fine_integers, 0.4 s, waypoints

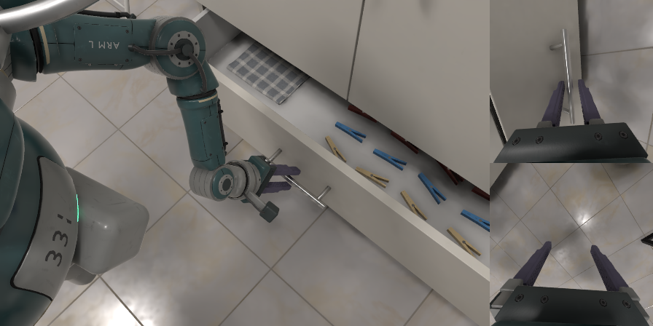R 299 -287 277, 11 11 -99, 2 -99 -11, 80. L 363 236 63, 55 33 -76, -54 -55 -63, 27. Camera 356 -140 889, -9 45 -89, 99 -2 -11
29931,-28678,27723,-30293,-187,-1648,8000,36312,23615,6317,-23023,10214,-5340,2669

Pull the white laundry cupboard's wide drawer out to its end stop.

29932,-28691,27722,-30293,-186,-1646,8000,36330,23592,6216,-23033,10218,-5346,10
